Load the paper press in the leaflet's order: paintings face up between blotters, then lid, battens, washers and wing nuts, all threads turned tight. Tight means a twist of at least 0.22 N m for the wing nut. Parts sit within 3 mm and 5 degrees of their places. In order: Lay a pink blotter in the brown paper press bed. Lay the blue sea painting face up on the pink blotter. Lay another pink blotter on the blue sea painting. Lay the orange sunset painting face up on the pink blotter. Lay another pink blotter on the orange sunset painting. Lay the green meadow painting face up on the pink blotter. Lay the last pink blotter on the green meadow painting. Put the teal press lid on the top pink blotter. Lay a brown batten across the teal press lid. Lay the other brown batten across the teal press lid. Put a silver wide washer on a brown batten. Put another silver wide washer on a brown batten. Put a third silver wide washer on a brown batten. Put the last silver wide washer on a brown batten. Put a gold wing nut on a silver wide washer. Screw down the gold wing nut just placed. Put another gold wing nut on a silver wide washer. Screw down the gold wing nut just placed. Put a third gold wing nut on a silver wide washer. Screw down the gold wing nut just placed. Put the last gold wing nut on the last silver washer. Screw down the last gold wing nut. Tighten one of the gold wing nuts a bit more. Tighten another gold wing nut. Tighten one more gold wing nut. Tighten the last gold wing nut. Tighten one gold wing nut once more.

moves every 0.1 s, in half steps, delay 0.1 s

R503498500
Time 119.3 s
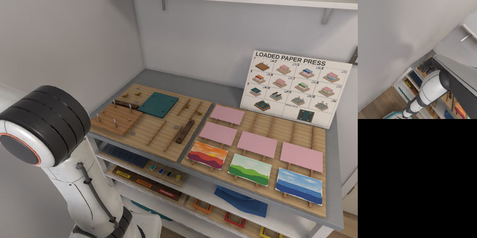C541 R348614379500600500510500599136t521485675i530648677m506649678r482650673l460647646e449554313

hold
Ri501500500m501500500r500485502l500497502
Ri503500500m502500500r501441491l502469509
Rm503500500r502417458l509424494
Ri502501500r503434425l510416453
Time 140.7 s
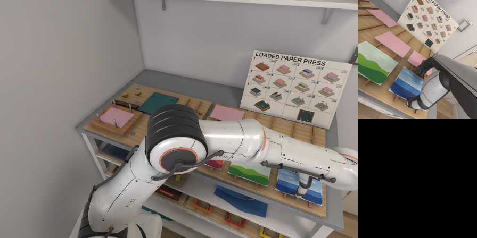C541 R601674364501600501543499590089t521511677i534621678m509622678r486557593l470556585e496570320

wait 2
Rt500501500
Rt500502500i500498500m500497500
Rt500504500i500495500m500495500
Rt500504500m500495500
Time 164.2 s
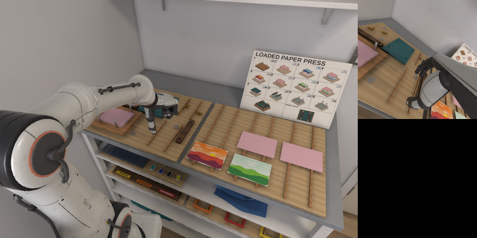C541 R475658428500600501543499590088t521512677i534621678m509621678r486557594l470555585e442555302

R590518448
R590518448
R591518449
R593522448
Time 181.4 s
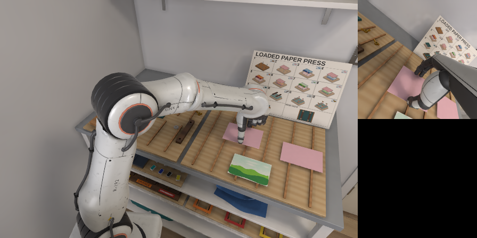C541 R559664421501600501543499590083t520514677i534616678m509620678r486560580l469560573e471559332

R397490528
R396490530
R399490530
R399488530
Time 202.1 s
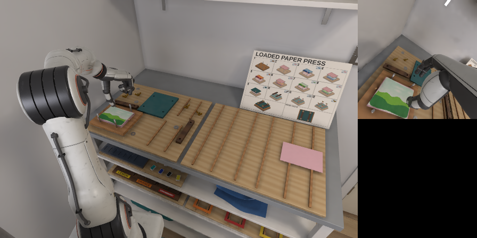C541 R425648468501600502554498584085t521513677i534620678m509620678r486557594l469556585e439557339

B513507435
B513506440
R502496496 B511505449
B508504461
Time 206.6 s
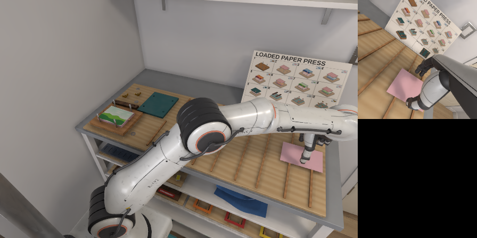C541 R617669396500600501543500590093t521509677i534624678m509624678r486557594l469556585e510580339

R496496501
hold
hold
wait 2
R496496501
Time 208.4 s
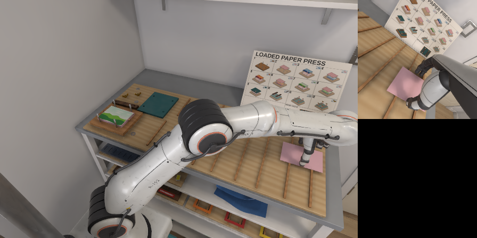C541 R617673397500600502543498590093t521509677i534624678m509624678r486557594l469556585e511581339

R497508500
hold
hold
Rt500505500i500495500m500495500
hold
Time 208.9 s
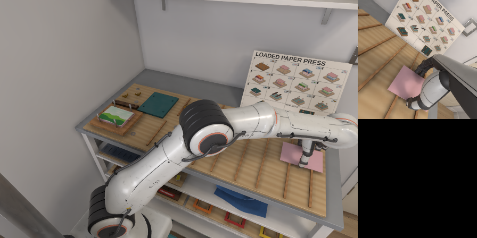C541 R617675397500600501543499590093t521509677i534624678m509624678r486557594l469556585e511582339

Rt500505500i500495500m500495500
R497498500t500505500i500495500m500500499
Ri500495500
Rt500505500i500495500
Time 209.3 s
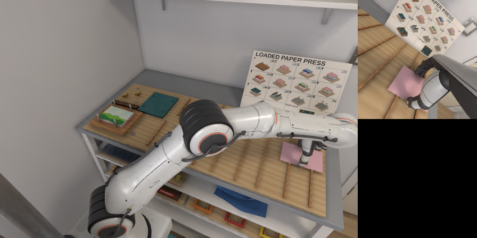C541 R617675397500600501543499590085t521513677i534617678m509621678r486557594l469556585e511582339

Rt501500500i500500499m500500501
Rt501508500i500496500m500496500r500500498l501500499
R499498498t501517499i499492500m500491500r500500496l501501496
Rt502524498i499488500m500489499r500500496
Ri499488499m500489498r500500496l501501496
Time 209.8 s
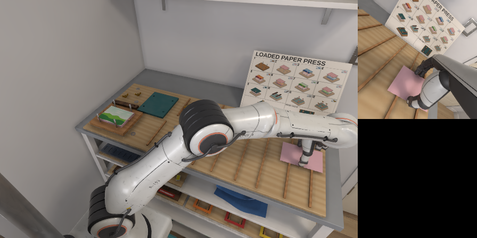C541 R617675397500600501543499590083t521514677i534617678m509621678r486557591l470556582e511582339

Rr500500496l501501497
Rr500501496l501501497
Rr500501496l500501497
hold
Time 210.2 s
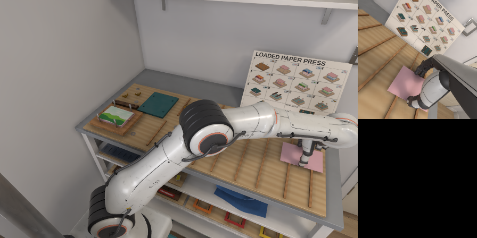C541 R617675397500600501543499590083t521514677i534617678m509621678r486558586l470558578e511582339

R493490501r500501496l500501497
R484474503
R461466510r500501497l500501497
R432470519r499502498
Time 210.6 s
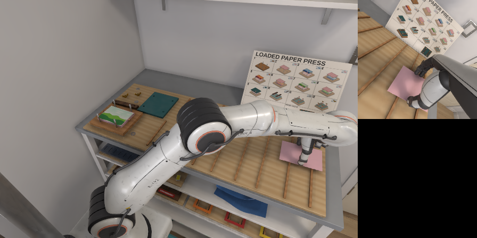C541 R615672397500600502543498590083t520514677i534616678m509620678r486559582l469559574e510580339

R409478529
R400484531r499502498
R393486532
R393488532
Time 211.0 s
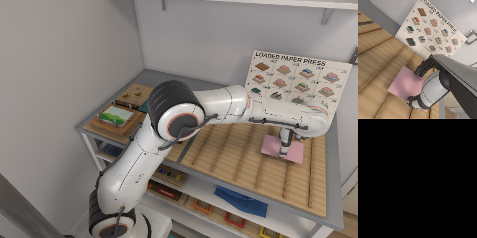C541 R596668404501600502543498590083t520514677i534616678m509620678r485561580l469560572e496569339

R394488534
R396488533
R397488531
R394488534
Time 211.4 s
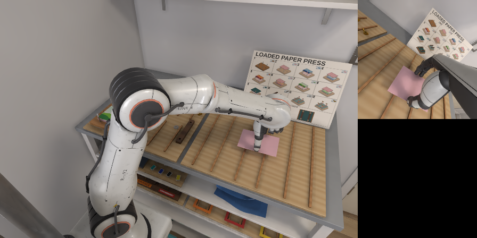C541 R573666411501600502543498590083t520514677i534616678m509620678r485561579l469560572e479560337

R396488533
R397490531
R396490533
R397488534
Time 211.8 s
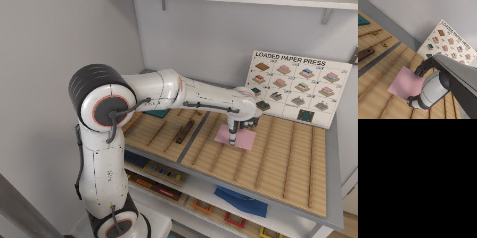C541 R549664418501600502543498590083t520514677i534616678m509620678r485561579l469560572e464556333

R399488533
R396488533
R399488533
R399488533
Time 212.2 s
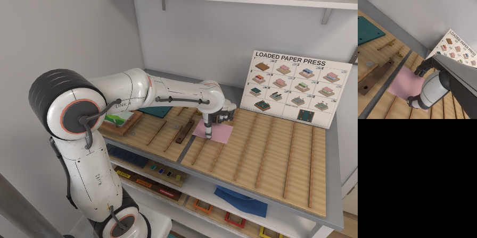C541 R527661425501600502543498590083t520514677i534616678m509620678r485561579l469560572e451554327

R397490534
R396490533
R399490533
R397488534
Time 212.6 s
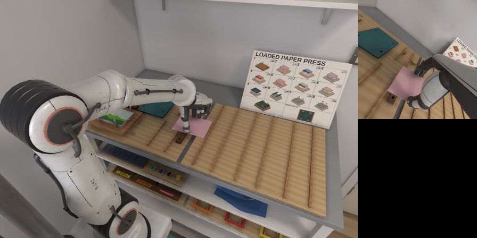C541 R504659433502600501543498590083t520514677i534616678m509620678r485561579l469560572e445554319

R394488534
R396488533
R399490533500500503500
R397490534
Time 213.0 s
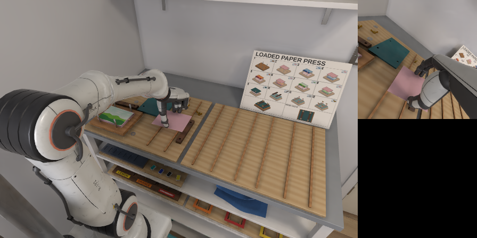C541 R481657440502600501543498590083t520514677i534616678m509620678r485561579l469560572e445554314

R399490533
R396490533
R399490533
R399492533
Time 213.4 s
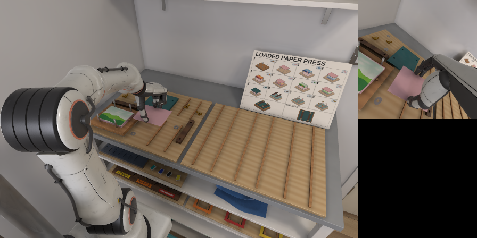C541 R459655447502600501543498590083t520514677i534616678m509620678r485561579l469560572e448554317

R397490534
R399490533
R399490533500500503500
R400492531
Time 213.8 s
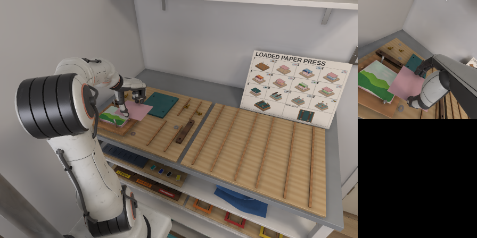C541 R436653455502600501544498590083t520514677i534616678m509620678r485561579l469560572e448554326

R403494532
R415502527
R435510520
R460518511
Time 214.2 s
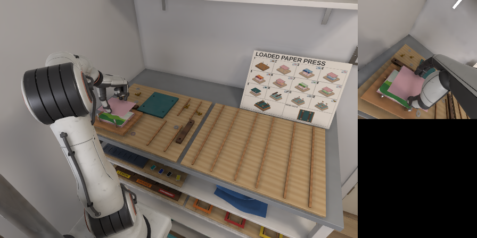C541 R415653461502600501544498590083t520514677i534616678m509620678r485561579l469560572e443555337

R484516506
hold
R502500499
hold
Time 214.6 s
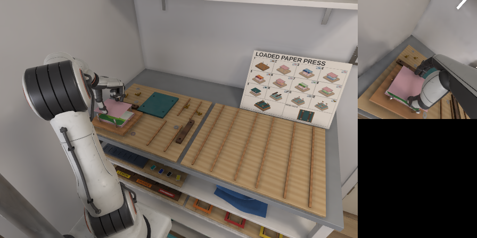C541 R411655463501600501544499590083t520514677i534616678m509620678r485561579l469560572e440556341

hold
R503498497
hold
R506498498
R506500498
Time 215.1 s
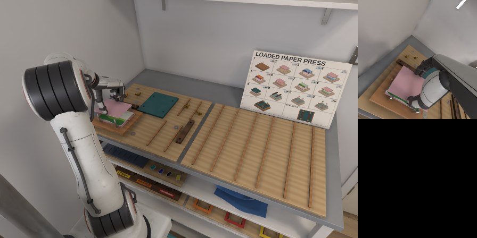C541 R411656463501600501543499590083t520514677i534616678m509620678r485561579l469560572e441556341

hold
hold
R502514499
R502530499500502500500
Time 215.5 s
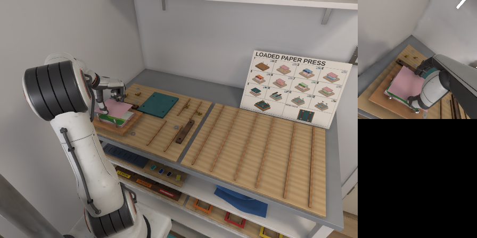C541 R412656463501600501543499590083t520514677i534616678m509620678r485561579l469560572e441556340

R502540499
R500538497
R500532497
R502522499
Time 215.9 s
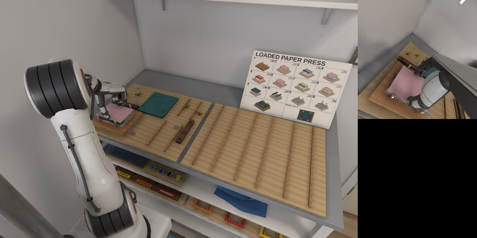C541 R412664463501600501544499590083t520514677i534616678m509620678r485561579l469560572e439556344

R502508499
hold
Rt502517499i499493500m500492499r500499502l501499502
Rt501506500i499500500m500497500r500499505l501498503
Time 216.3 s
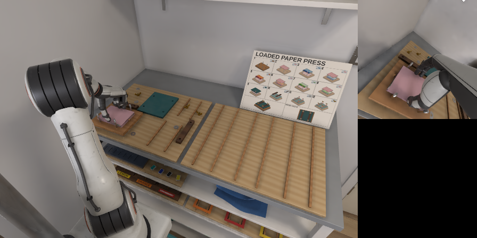C541 R412667463501600501544499590083t520514677i534616678m509620678r485561579l469560572e439557345

Rt501498500i500505500m500501500r501496510l501497510
Rt501496500i500506500m500501500r500498511l501498506
Rt501495500r500499507l500499503
Rt500497500i500501500r500500503l500500502
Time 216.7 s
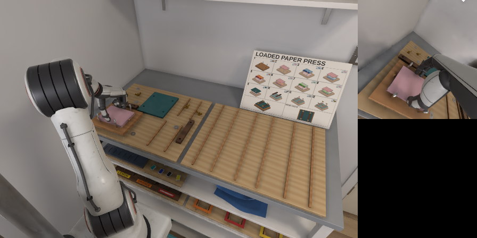C541 R412667463501600501544499590087t521513677i534621678m509621678r486557590l470556581e439557345

Rt500499500r500500502l501499503
Rl501500502
Rt500501500l501500502
hold
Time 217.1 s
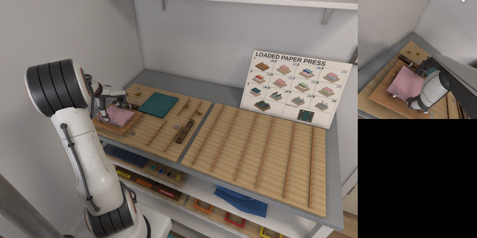C541 R412667463501600501544499590090t521511677i534622678m509621678r486557594l470556584e439557345

hold
hold
hold
R499500498
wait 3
R502488499
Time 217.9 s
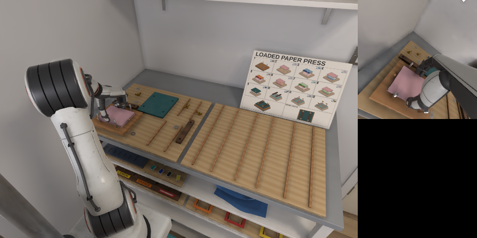C541 R411667463501600501544499590089t521511677i534622678m509621678r486557594l470556584e439557345

R502480499
R502484499
hold
hold
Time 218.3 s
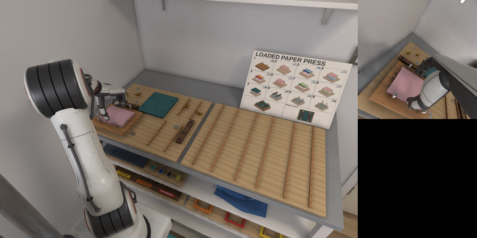C541 R411664463501600501544499590089t521511677i534622678m509621678r486557594l470556584e439557344

Ri500501500
Rt500492500i500511497m500505499r500500501
Rt499473497i499529491m499516496r499504521l501498509
Rt500453486i497549478m498539486r496536555l498509541
Rt503451477i496545476m497548479r491591557l491557562
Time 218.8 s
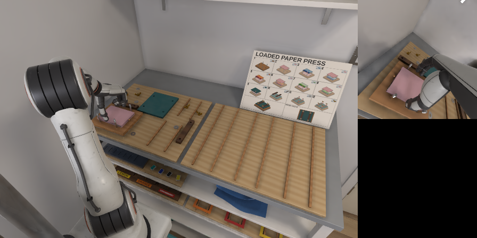C541 R411664463501600501544499590112t521500677i534636675m509629677r486557601l470555587e439557344

Rt499468479i497526483m497541477r497617522l485614527
Rt499483485i499513490r502581493l488607485
Ri500506495m500510492r503535487l495558467
Rt501497496m500504497r501512492l500515485
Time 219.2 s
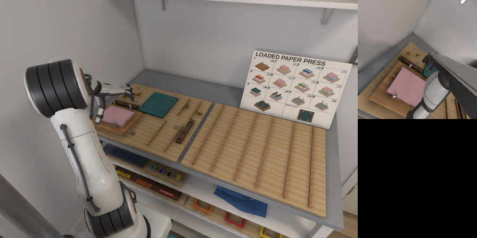C541 R411664463501600501544499590136t521450653i530681650m506682651r481674651l456662634e439557344

R503496497t500502500i500497503m500498503r500502501l503499502
R507484499500494500500t500509505i500490510m500491510r500493509l504492510
R517474501500486500500t500511511i500488513m500488513r500489512l504490511
R534482502498470501500t500513512i500488512m500487512r500488511l502489511
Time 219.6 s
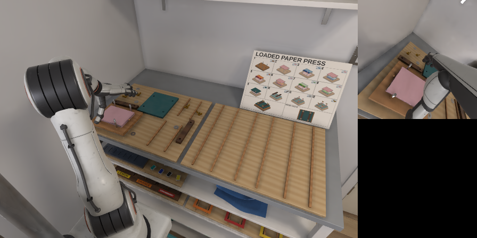C541 R412663463501600501543499590136t521451652i530680652m506681654r482680649l458673624e440556343

R548496503498458501500t500511509i500487511m500487511r500487510l501489510
R551504506501456502500t500510506i500490507m500488509r500489509l500495504
R545506506501462502500i500493505m500494504r500495504l500496504
R541506504501468502500t500504502i500496503m500496502r500497502
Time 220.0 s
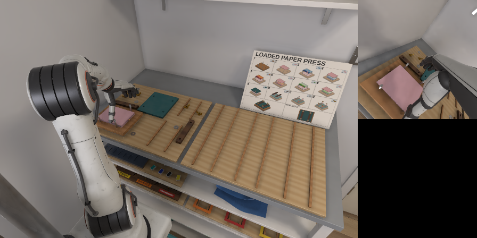C541 R420662464500600500516500599136t521466665i530664667m506664669r482664664l460660637e444555339

R538506507503470500500t500502501
R535504509503474500500t500502501
R533506511500476500500t500499500i500498500
R533506514500474500500t500496498i500499500
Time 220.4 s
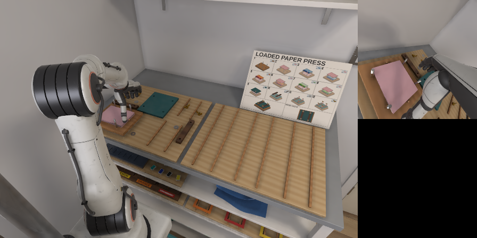C541 R428664466500600501492500600136t521472668i530660670m506660671r482661666l460658638e446555340

R533506516500472500500t500502501
R536506519500472500500t500509503i500497502m500498501
R539508524501470502500t500503501i500501500m500501500
R543508528501466502500t500503501i500498501m500499500
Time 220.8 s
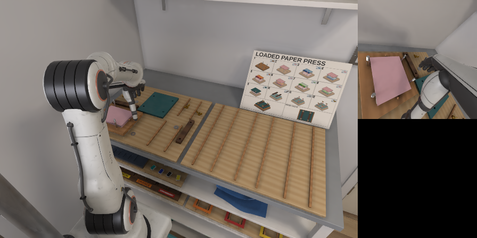C541 R435665470500600500471500596136t521474669i530658671m506659671r482661666l460658638e449557346

R549508534500460500500t500497499i500502499m500501500
R555510542500454500500
R560514551501450502500m500501500
R566516557501448502500
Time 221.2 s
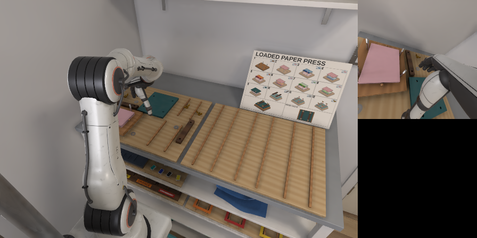C541 R446667478500600500443500582136t521474669i530659671m506660672r482661666l460658638e454562360

R565514560500448500500
R560512557500452500500
R547510541500464500500
R532508528500476500500
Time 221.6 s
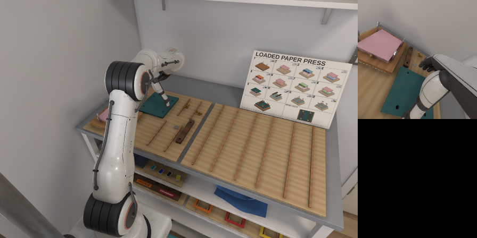C541 R459671491499600500416499554136t521473668i530660670m506660672r482661666l460658638e464577381

R517502514502488499500
hold
hold
hold
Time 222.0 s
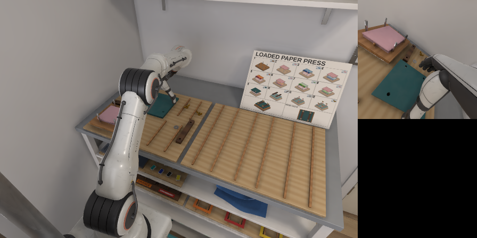C541 R463672495499600500410499543136t521473668i530660670m506660672r482661666l460658638e468585388

hold
hold
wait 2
R500508497
R500520497
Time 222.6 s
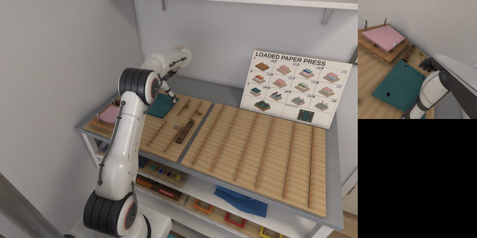C541 R463672495500600500410500544136t521473668i530660670m506660672r482661666l460658638e468585388

R500526497
R502522499
R503518497
R502516496
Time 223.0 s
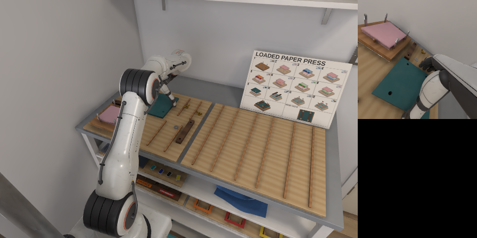C541 R463678495500600500410500544136t521473668i530660670m506660672r482661666l460658638e468586389

R500508497
hold
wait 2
Rt500502500i500499500r500498502l500498502
Rt500507503i500496502m500498501
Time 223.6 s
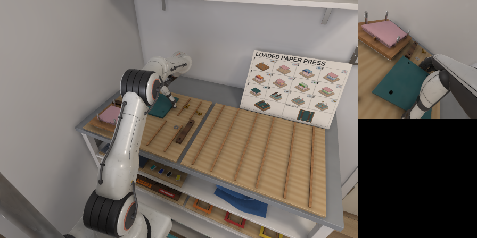C541 R463679495499600501410499544136t521473668i530660670m506660671r482661666l460658638e468586389

Rt500514505i500493503m500496501
Rt500520505i500490503m500494501
Rt500512503i500494502m500495501r500495502l500496503
Rt500509502r500495503
